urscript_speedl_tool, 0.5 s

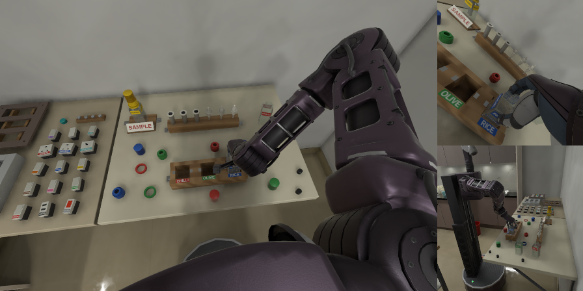R 47 555 298, 0 100 0, -13 0 99, 38, tips 13 14 105, 19 65 105, 5 65 105, -8 35 47, -18 35 43. Base. Head -19 58. Camera 661, 0 84 54, 100 0 0

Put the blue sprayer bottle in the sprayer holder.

speedl(in_tool([0.000, 0.000, 0.000, 0.00, 0.00, 0.00]), a=5)
rq_move(70)
set_thumb([-0.001, -0.045, 0.004])
set_index([0.001, 0.033, 0.002])
set_middle([0.000, 0.034, 0.003])
set_ring([0.000, -0.001, 0.007])
set_little([0.000, -0.003, 0.005])
set_base([0.000, 0.000, 0.000])
set_head([0.00, 0.00])
